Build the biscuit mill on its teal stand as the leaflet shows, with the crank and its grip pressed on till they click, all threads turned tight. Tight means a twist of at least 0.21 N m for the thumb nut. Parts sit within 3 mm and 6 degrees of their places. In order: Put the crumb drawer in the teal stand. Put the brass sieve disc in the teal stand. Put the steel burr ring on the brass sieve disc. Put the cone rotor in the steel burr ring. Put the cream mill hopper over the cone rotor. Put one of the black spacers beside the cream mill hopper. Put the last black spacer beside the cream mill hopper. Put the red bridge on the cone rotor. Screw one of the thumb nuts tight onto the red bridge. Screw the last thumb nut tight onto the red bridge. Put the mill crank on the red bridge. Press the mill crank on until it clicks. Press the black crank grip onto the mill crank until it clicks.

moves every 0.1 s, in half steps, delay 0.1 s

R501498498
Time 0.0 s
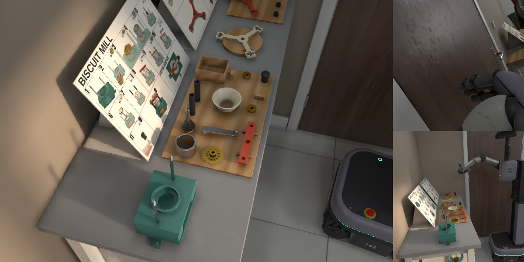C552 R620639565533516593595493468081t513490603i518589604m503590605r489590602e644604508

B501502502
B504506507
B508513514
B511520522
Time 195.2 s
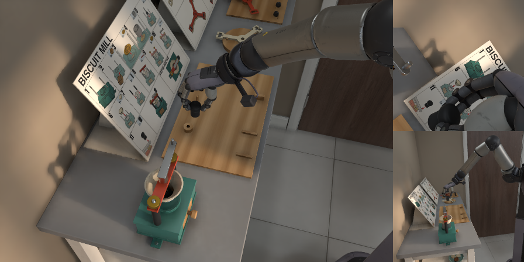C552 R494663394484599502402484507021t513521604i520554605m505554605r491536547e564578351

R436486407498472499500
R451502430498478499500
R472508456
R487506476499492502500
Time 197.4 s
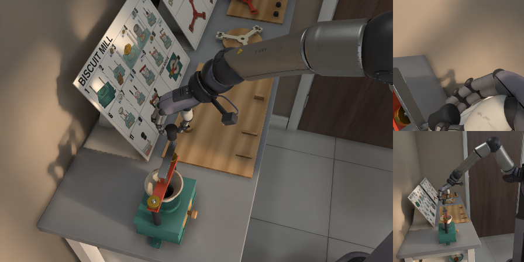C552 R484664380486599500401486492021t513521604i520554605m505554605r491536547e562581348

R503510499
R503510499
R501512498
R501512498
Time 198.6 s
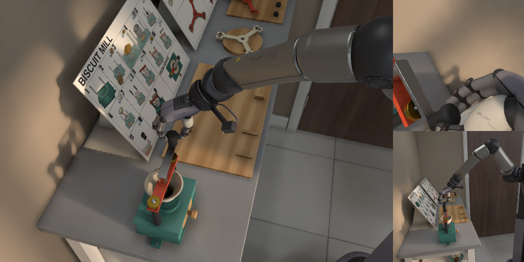C552 R485669380486599501401486492021t513521604i520554605m505554605r491536547e559583348

hold
Rt500514496
Rt501523492i499489496m500489495
R504498498t503534484i498483493m500483491
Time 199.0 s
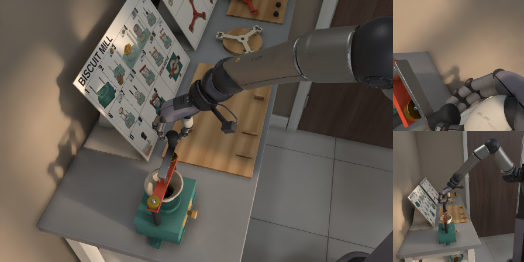C552 R485669380486599501401486492020t513521604i520554605m505554605r491536547e559583348

R507498497t504536483i497482493m499482491
Rt504536482i497482493m499481491
R507502497
R504506498i497481493
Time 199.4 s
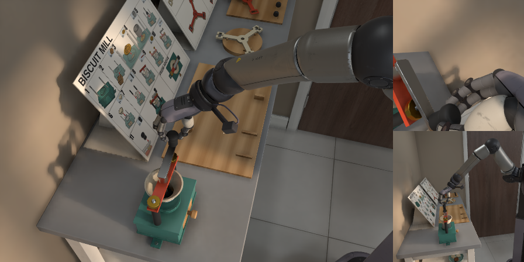C552 R485669380486599501401486492018t512523604i521553605m507554605r491536547e560583348

R504510498t506536482i495483493
R502516497
R501518498
R501520498t510537482m495480490
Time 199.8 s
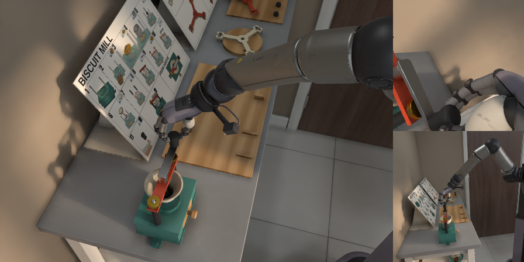C552 R485670380485599501401485492019t508522604i519552605m509554605r491536547e559584348

R501522498
Rt512537481
R501520498499500497500
hold
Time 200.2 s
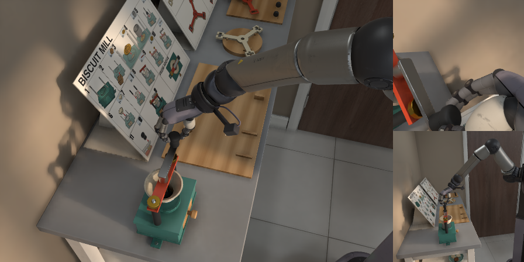C552 R486670380485599501401485492019t509522604i519552605m509554605r491536547e559584348

Rt508537482m495481491
hold
hold
R497516501t509531487i500485494m505485493
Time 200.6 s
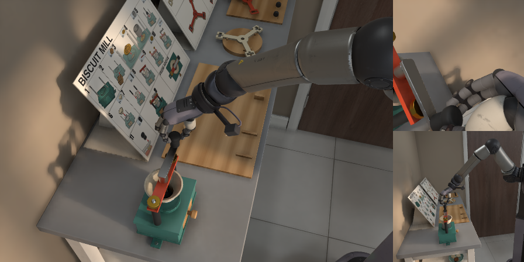C552 R486671379485599500401485492017t507522603i518552604m499553605r491536547e559584348

R497510501t509527490i500487496m506487495
R497506501t507524492i500489496m505488495
R498502496t505523493i498490497m501489496
R499498494t504521494i498490497
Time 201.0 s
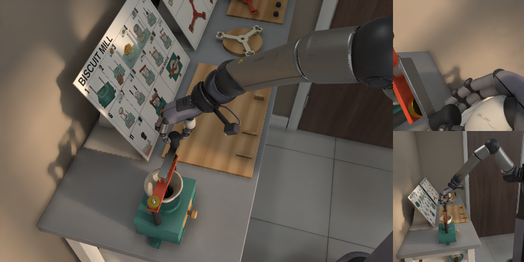C552 R486670380485599500401486492019t509522604i521552605m505554605r491536547e559584348

R499494494t504520494i498491497m500490496
R501492496i498492497
R502488494t504519494m500491496
R503488495t504519495
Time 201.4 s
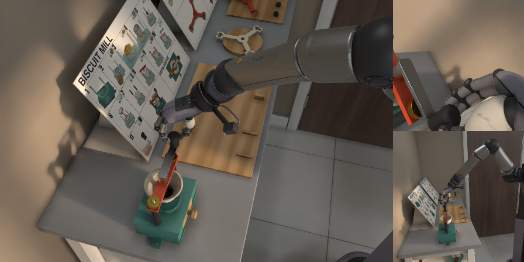C552 R485670380486599500401486492019t510521604i521552605m505554605r491536547e560583348

R502490497t503518495
Ri498492498
hold
hold
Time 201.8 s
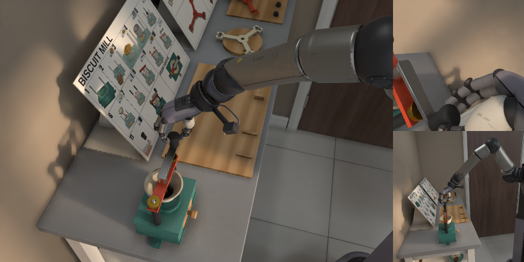C552 R485669379486599500401486492019t510521604i521553605m505554605r491536547e560583348

Rt501509498i499496498m500496498
Rt500499500i500500499m500499500
Rt500498500i500501500m500501500
Rt500497500i500503500m500503500
Rt500497500i500504500m500504500
Rt501493500i500509500m500509500r500499502
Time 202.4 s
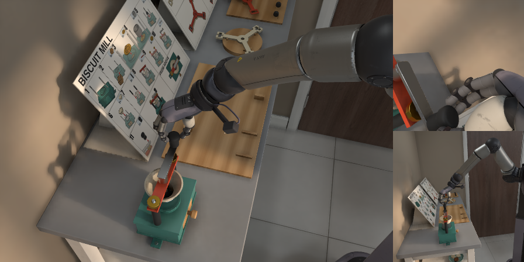C552 R485668379486599500401486492025t510518604i521556605m505557606r491536547e560582348

Rt502495500i500508500m500508500r500499504
Rt502497500i499507500r500498505
Rr500499505
R503498499t501500500r500499504
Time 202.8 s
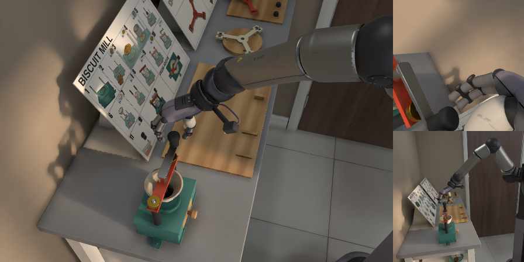C552 R485668379486599500401486492038t511514604i520564605m505564606r491534552e560582348

Rr500500503
hold
hold
R501478498t501494500i500506500m501506499
R504456498501500503500
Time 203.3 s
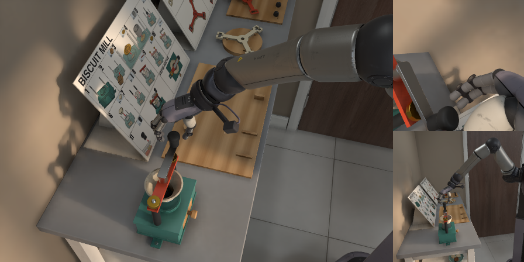C552 R486668379486599500401486492040t512513604i520566605m505566605r491534555e561582348

R521428495502502511500
R541412490504504519500t500498500m500502500
R565408487502504528500
R578416486499502529500
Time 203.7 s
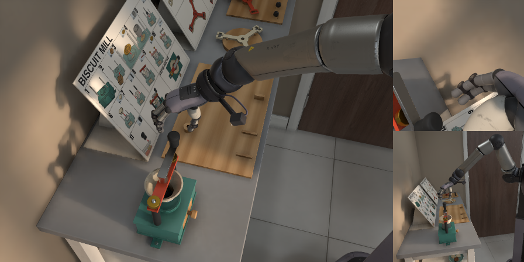C552 R490656378478598502403478493050t513508604i520570605m505571605r491534555e569576344

R576438489496498527500
R563462493495496518500
R542482495496496512500
hold
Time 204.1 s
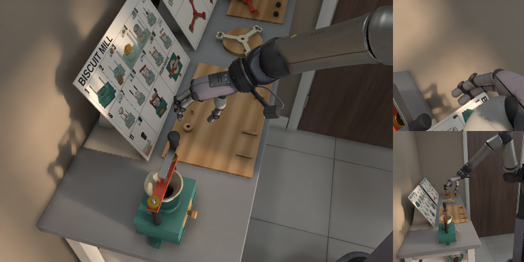C552 R499649377467594499406467493050t513508604i520571605m505571605r491534555e579570342

hold
hold
hold
hold
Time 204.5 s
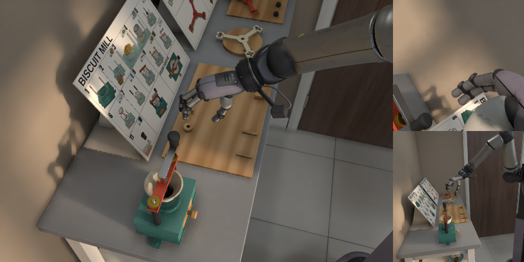C552 R500648377466594499406466492050t513508604i520571605m505571605r491534555e580570342

hold
hold
hold
hold
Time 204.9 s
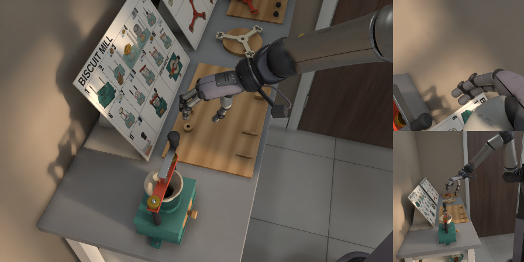C552 R500648377466594499406466492050t513508604i520571605m505571605r491534555e580570342

hold
hold
hold
hold
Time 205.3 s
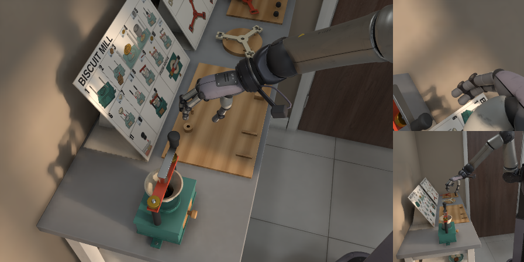C552 R500648377466594499406466492050t513508604i520571605m505571605r491534555e580570342

done
